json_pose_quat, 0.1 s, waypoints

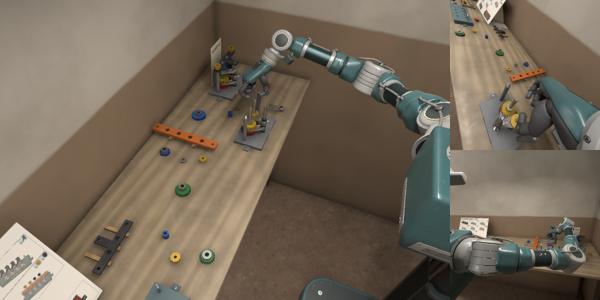R 594 -368 160, -11 16 -98, 78 62 1, 20, tips 17 21 106, 17 70 108, 6 44 74, -10 40 66, -21 39 59. Base. Camera 311 543 924, 27 -62 -74, -92 -40 0
{"arm": {"position": [0.594, -0.368, 0.160], "rotation": [0.086, -0.432, -0.897, -0.048], "gripper": 0.020, "thumb": [0.017, 0.021, 0.106], "index": [0.017, 0.070, 0.108], "middle": [0.006, 0.044, 0.074], "ring": [-0.010, 0.040, 0.066], "little": [-0.021, 0.039, 0.059]}, "base": [0.000, 0.000, 0.000]}

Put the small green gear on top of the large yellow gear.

{"arm": {"position": [0.578, -0.254, 0.148], "rotation": [0.086, -0.433, -0.896, -0.048], "gripper": 0.018, "thumb": [0.017, 0.024, 0.107], "middle": [0.006, 0.044, 0.075], "ring": [-0.010, 0.040, 0.067]}}
